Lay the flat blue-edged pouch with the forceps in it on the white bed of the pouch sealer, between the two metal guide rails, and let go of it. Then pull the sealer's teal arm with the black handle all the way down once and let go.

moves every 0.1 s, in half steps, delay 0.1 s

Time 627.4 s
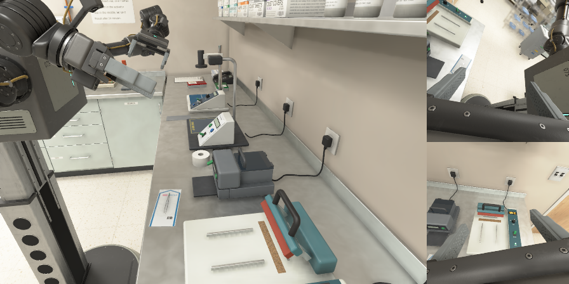C528 R473533358586551504524466409110e378502306 L439540483487551415408462491110e415534590

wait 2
R500504496504502502500
R500512490510506504500
R501522484516510505500
R501534480522512507500e498528490
R501544478529516511500e497536486
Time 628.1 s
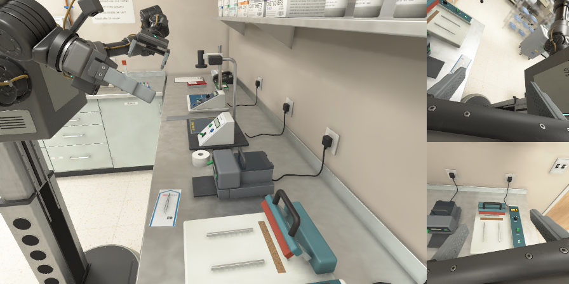C528 R474537356585553504521474406110e378505305 L439540483487551415408462491110e415534589

R501554476535520512500e499548484
R501566478541522516500e501558482
R501576484547524518500e505566484
R502588492551526522500e511574485
R502598502553528525500e519582489
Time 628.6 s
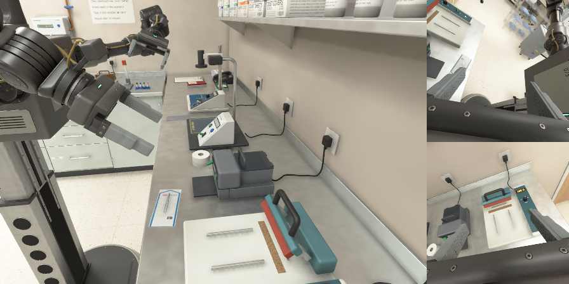C528 R474555350577563510500516401110e379522300 L439540483487551415408462491110e415534589

R503608518555528529500e526584493
R502614536558528531500e532590500
R501618554558528537500e542594508 Le498500500
R498618574556526541500e551594514
R497614596554522543500e563590525
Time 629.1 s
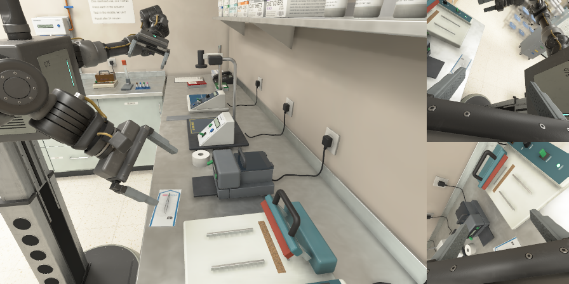C528 R475585361561574529466557425110e389546301 L439540483487551415408462491110e415534590

R492618615552520550500e572594537
R488606629547518552500e580584546
R479596641539516554500e589570558
R469588650531514555500e595558567
R461580652523510557500e600548577
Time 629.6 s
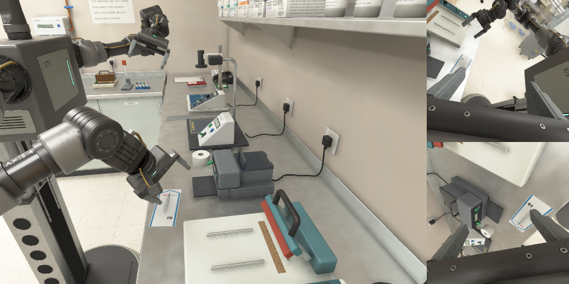C528 R471610391535579550432558455110e405563310 L439540483487551415408462491110e415534590

R453572646513508555500e600534585
R445564637503506554500e601520593
R442558623492506548500e597504597
R441554605484506543500e591492600
R440550587478506539500e585480604
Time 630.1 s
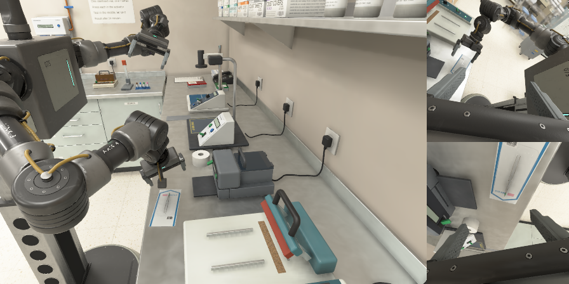C528 R459627427500585553409522464110e431571333 L440540483487551415408462491110e415534589

R445548565470508534500e579468606
R456542542463508526500e569460605
R465540522461510518500e559454603
R476536507458512510500e551446600
R490530492458512502500e541446594
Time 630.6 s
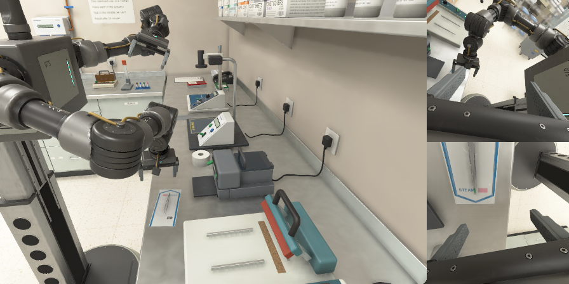C528 R447639440481595527405489471110e450563360 L439540483487551415408462491110e415534589

R501522480458514498500e532444591
R511516471460514494500e524448583
R520510467463514488500e518448575
R526506467465514486500e511450568
R530500466469514485500e507456560
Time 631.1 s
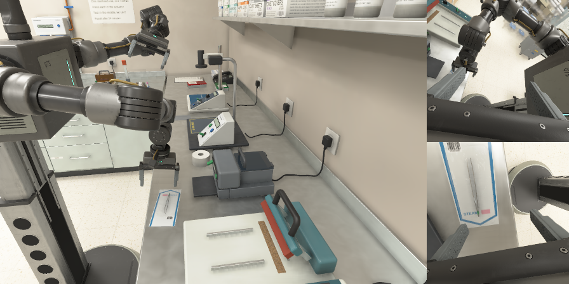C528 R450644433489599491401488490110e459547386 L439540483487551415408462491110e415534589

R529496469473512485500e503458552
R529492471479510485500e504464544
R525492477483508487500e502474534
R519492481488506491500e501480524
R511496487492504494500e499488518
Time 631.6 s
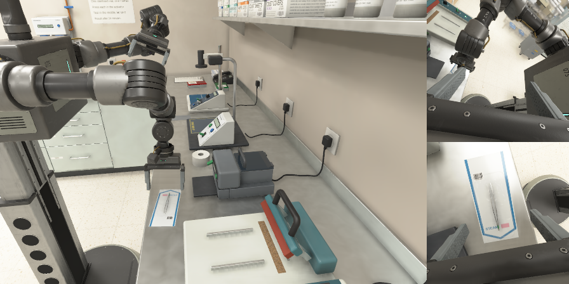C528 R457643426498597475400498499110e459539395 L439540483487551415408462491110e415534589

R508496494496502496500
hold
hold
R500500500500500500469
hold
hold
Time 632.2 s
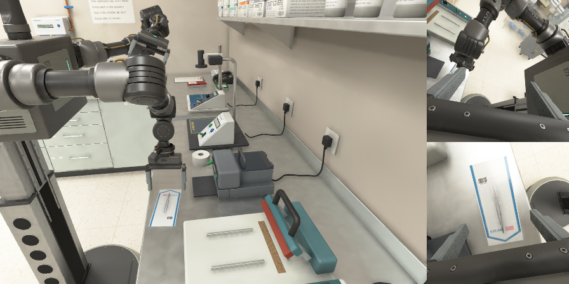C528 R458642425500596472400500501107e459538397 L439540483487551415408462491110e415534590

hold
hold
hold
R498500498500500500507
R500514492
R499530486
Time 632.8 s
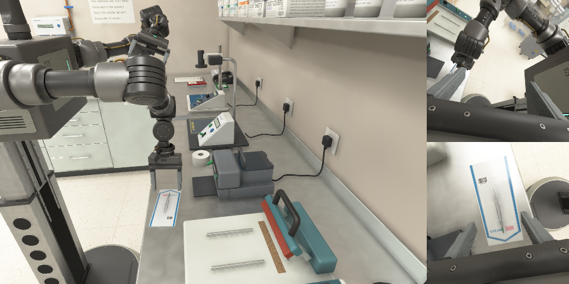C528 R458642425500596473400500501079e459538397 L439540483487551415408462491110e415534590

R499540484500500500495
R499540488
R502534494
R500526496
R500514498
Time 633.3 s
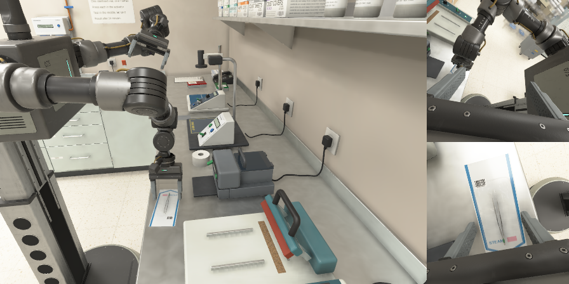C528 R458651422499596472400500501079e459545396 L439540483487551415408462491110e415534590

hold
hold
R498500500
hold
R500500500500500500496
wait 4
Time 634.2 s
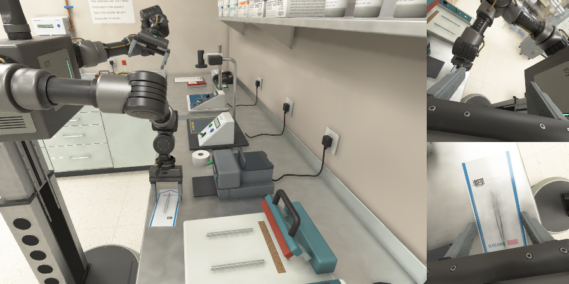C528 R458653422500596472400500501079e459546396 L439540483487551415408462491110e415534589

hold
R498500500500500500496
hold
R500500500500500500496
hold
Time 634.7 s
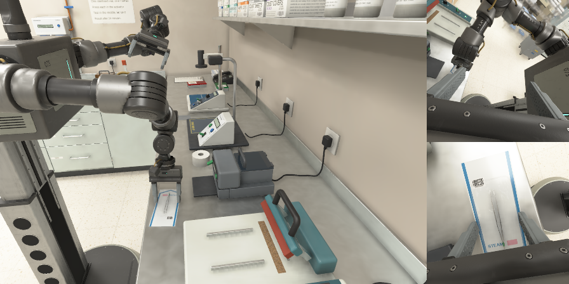C528 R458653422500596472400500501071e459546396 L439540483487551415408462491110e415534589

R500500500500500500496
hold
hold
R500500500500500500496
R500500500500500500496
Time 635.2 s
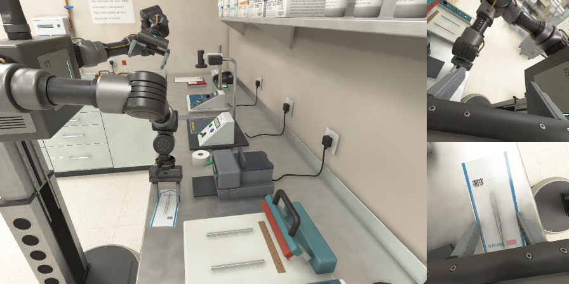C528 R458653422500596472400500501064e459546396 L439540483487551415408462491110e415534589

hold
R500500500500500500496
R500496500500500500496
R500478500500500500506
R500458498500500500506
R506442492500490500506e503448488
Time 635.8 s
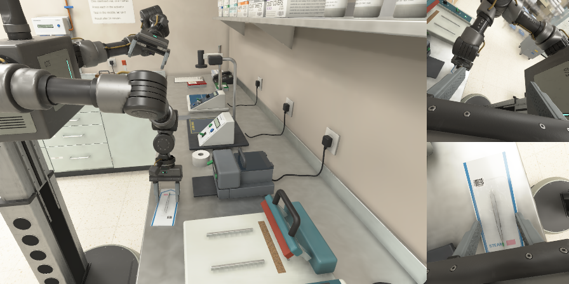C528 R458650422500596473400500501061e459543395 L440540483487551415408462491110e415534590

R511438483500478500506e501440480
R519444471500468500506e499444470
R526452461500462500500
R534462452500460500506
R536472448500460500500
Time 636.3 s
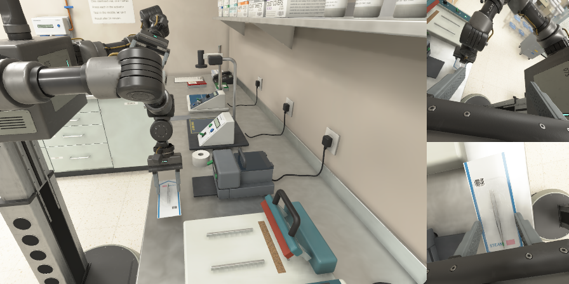C528 R462637416506596473402500480058e459532389 L439540484487551415408462491110e415534589

R537478444500460500506
R539482444498460500500
R539484446500460498506e487494435
R539488446500460498500e482498423
R539490446500460500506e480506423
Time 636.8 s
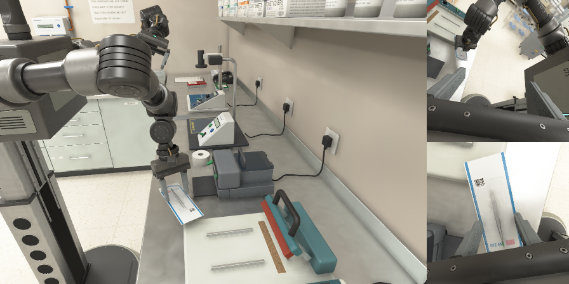C528 R471632402515596477416500446057e456526373 L439540483487551415408462491110e415534589

R541492444500460500500e476514421
R541494444500460498500e474512425
R541498446500460498506e470512425
R542496448500460500500e469516429
R542498448500460500500e469518435
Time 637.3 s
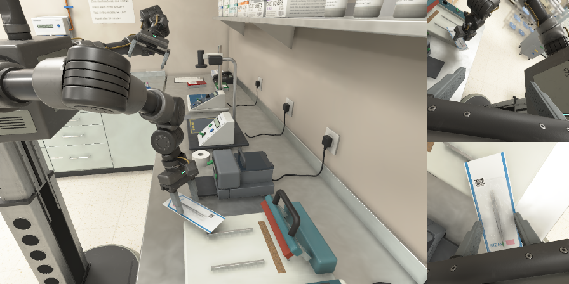C528 R483630387523596484443500418056e448529349 L439540483487551415408462491110e415534589

R544500448500458500500e471508447
R546500448500458498500e472502453
R546502450500458498506e474516457
R544502452500460498500e474520459
R546506452500460500500e483518473
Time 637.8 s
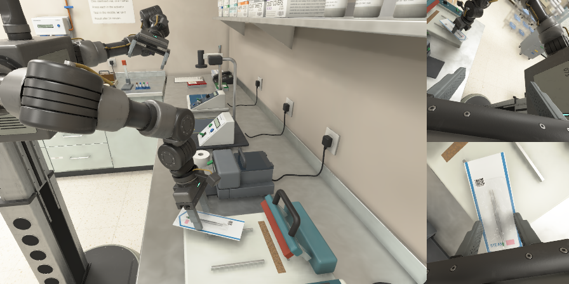C528 R494630373527596493476500403056e441533337 L439540483487551415408462491110e415534589

R548508454500460500500
R548512460500460498500
R546512466500464498500
R543516478498476498500e508526510
R539520486e515530517
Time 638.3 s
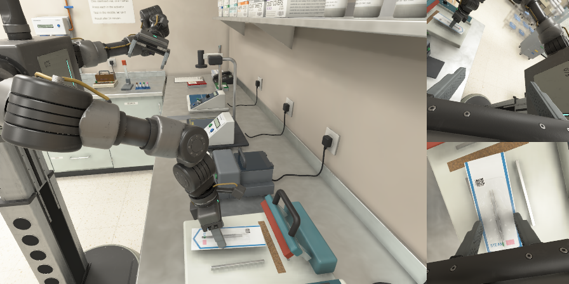C528 R505633363528596502507500400055e440535335 L439540483487551415408462491110e415534589

R526514493500498500500
R510504498
hold
hold
hold
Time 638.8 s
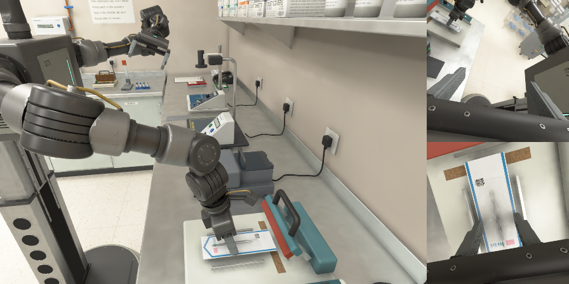C528 R511636361527596503512500401055e442539338 L440540483487551415408462491110e415534590

hold
R512504501
R522510503
R524516505
R518520505
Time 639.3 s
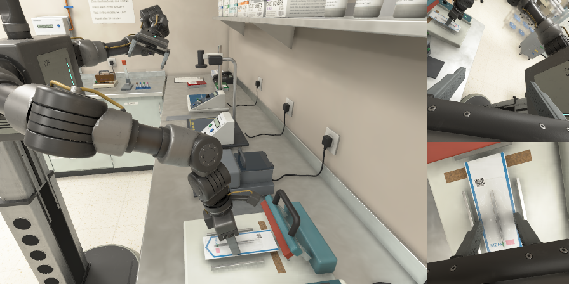C528 R513636361527596503512500401055e443540340 L439540483487551415408462491110e415534590

R510520502
R504516500
hold
hold
hold
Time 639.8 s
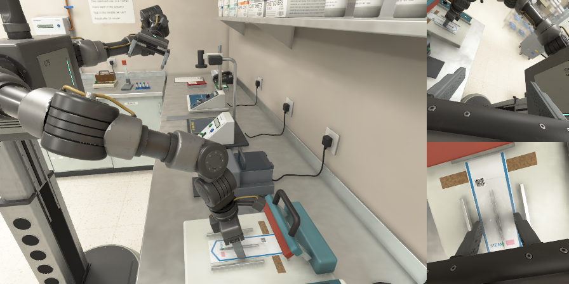C528 R516641362527596503512500401056e445543343 L439540483487551415408462491110e415534590

hold
R500502500500500500517
hold
hold
hold
hold
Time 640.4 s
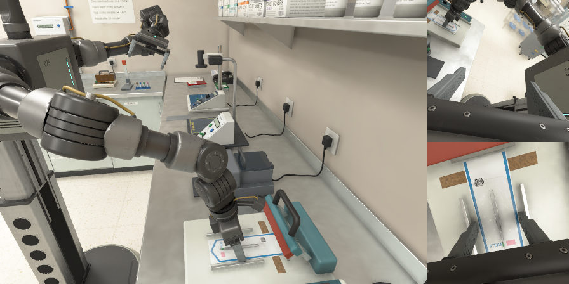C528 R516641362527596503512500401072e445543343 L439540483487551415408462491110e415534590

R500498500
hold
hold
hold
R500480500
R502462500500502500500
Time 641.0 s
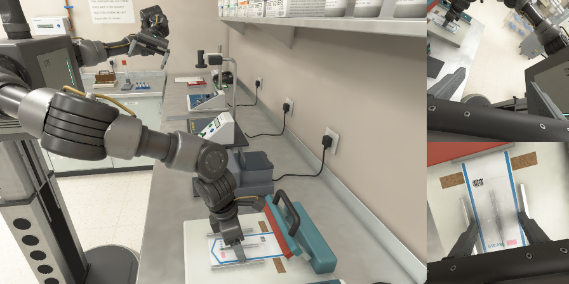C528 R516641362527596503512500401072e445543343 L439540483487551415408462491110e415534590

R502456502504510498500
R502462502506520498500
R504462502510528498500
R506462502512532497500
R508460502512534495500
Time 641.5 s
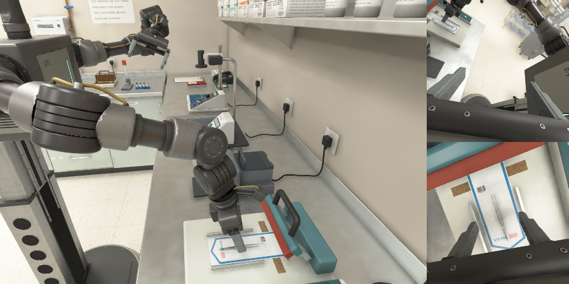C528 R517630362530595504496505400072e443538340 L439540483487551415408462491110e415534590

R510458504512534495497
R510458504512536495500
R510458504512536495500
R512460503512536495495
R516460503512536495490
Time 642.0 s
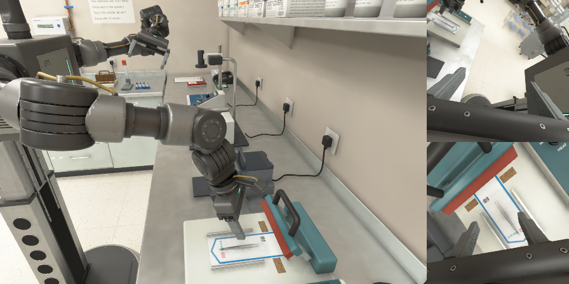C528 R519619363535594504466516407064e442535337 L439540483487551415408462491110e415534590

R518462505512536495500
R518462505512534495495
R520462505512534495500
R522464505512536495495
R526466505512536495500
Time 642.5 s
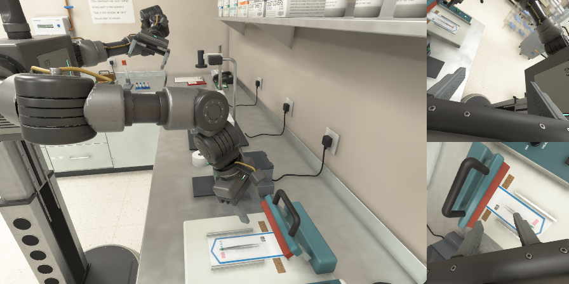C528 R524610364540592502440528425050e443533339 L439540483487551415408462491110e415534590

R528468505512536495496
R532472504512534495500e515490525
R534476506512536495500e518490531
R536484506512536495500
R538492506510536496500
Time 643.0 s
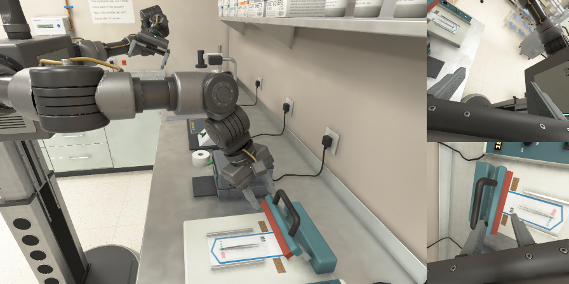C528 R532602365544590498421537452045e447531346 L439540483487551415408462491110e415534589

R540500504510534496500
R540508502512534493500
R534516498512532493500
R530520499510530496500
R530528499506520498500
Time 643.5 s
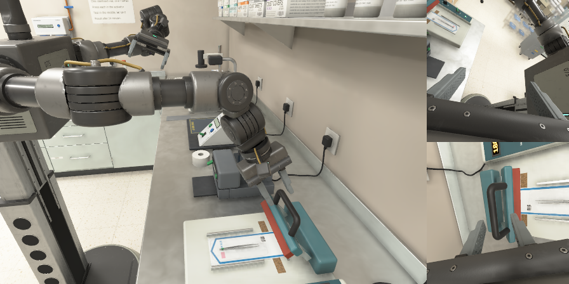C528 R542604366546588493412544482045e452535357 L439540483487551415408462491110e415534589

R530534499502510498500
R526536497
R520530499
R510516498500500500500
R504504498
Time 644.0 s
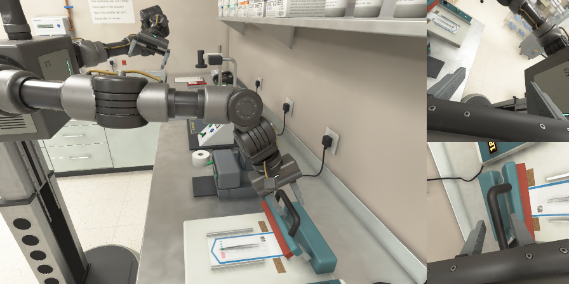C528 R549612366546588492412545489045e456541368 L440540483487551415408462491110e415534589

hold
hold
hold
R500500500500500500460
R500500500500500500460
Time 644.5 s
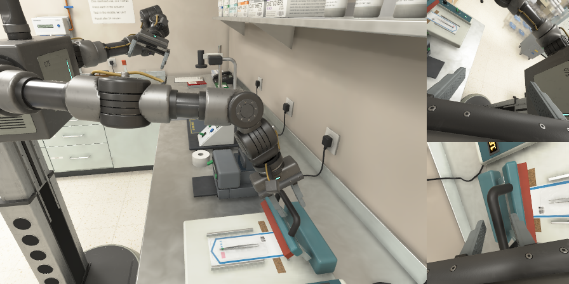C528 R549612365546588492412545489045e456541368 L439540483487551415408462491110e415534589

R498500500500500500460
R498500500500500500471
hold
hold
R500500500500500496500
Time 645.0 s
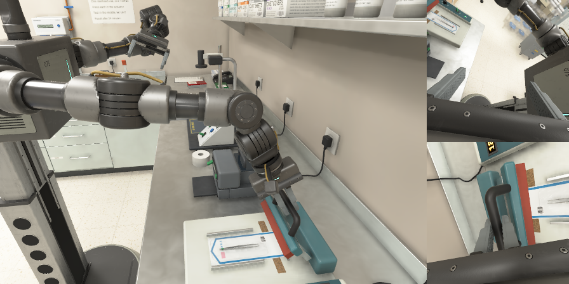C528 R548613365546588492411545489016e456541368 L439540483487551415408462491110e415534589

R492502500502500492500
R482506499501500486500
R468512498503498480500
R458520496505498478500
R454528496505498476500
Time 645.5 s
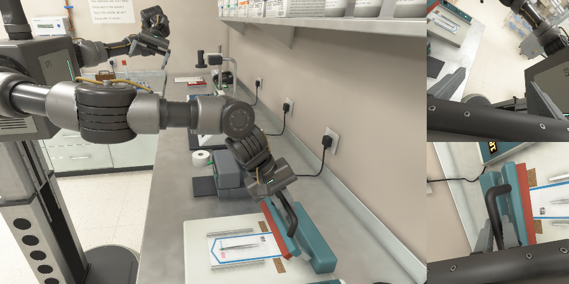C528 R547613365555583492417554490016e450542352 L440540483487551415408462491110e415534590

R454534496503498476500
R456542496503498474500
R460546496503498476500
R464550498503498480500
R470550497501498482500 L500500500
